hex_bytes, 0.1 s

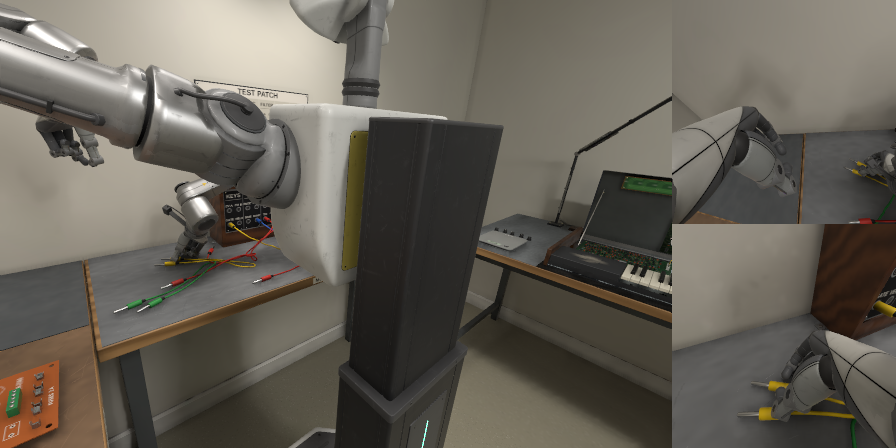R -488 443 884, -53 83 -13, 0 16 99, 6, tips 17 35 122, 18 67 124, 7 46 80, -11 43 71. L -533 116 660, 9 97 24, 93 0 -36, 5, tips 17 -35 122, 18 -66 124, 7 -47 80, -11 -43 71. Base. Camera 451, 2 32 95, 100 -6 0

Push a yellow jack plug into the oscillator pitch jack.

7FC82680578C7F67EDF25800800800800800800800800800800800800800800800800800800F45800800800800800800800800800800800800800800800
